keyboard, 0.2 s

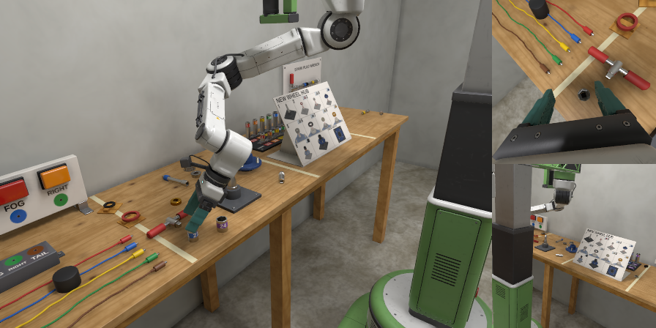R -170 486 770, -56 82 -12, -22 0 98, 76. Base. Camera 567, -2 40 92, 100 5 0

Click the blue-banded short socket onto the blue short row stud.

> f6
